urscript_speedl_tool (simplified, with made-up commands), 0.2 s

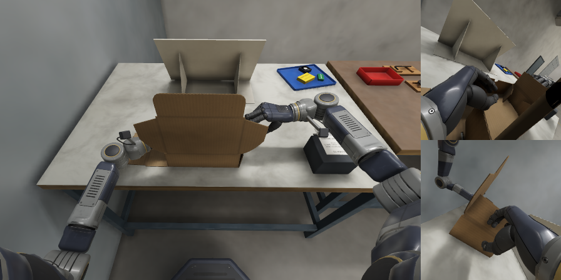R 136 453 418, -65 75 -5, -75 -66 -5, 43, tips 15 16 124, 24 75 125, 6 74 125, -10 40 66, -21 39 59. L -84 476 435, 97 22 0, -5 20 -98, 8, tips 18 -33 124, 24 -54 125, 7 -57 126, -9 -40 65, -22 -40 58. Base. Head 0 50. Camera 1326, 0 77 64, 100 0 0

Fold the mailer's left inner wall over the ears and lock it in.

right: speedl(in_tool([-0.006, 0.052, 0.059, -0.05, 0.05, -0.06]), a=5)
right: rq_move(190)
right: set_thumb([0.000, 0.010, -0.002])
right: set_index([-0.003, 0.001, -0.002])
right: set_middle([0.000, 0.001, -0.001])
right: set_ring([0.000, 0.000, 0.002])
right: set_little([-0.001, -0.002, -0.001])
left: speedl(in_tool([0.000, 0.000, 0.000, 0.00, 0.00, 0.00]), a=5)
left: rq_move(230)
left: set_thumb([0.000, 0.000, 0.000])
left: set_index([0.000, 0.000, 0.000])
left: set_middle([0.000, 0.000, 0.000])
left: set_ring([0.000, 0.000, 0.000])
left: set_little([0.000, 0.000, 0.000])
set_base([0.000, 0.000, 0.00])
set_head([0.00, 0.00])
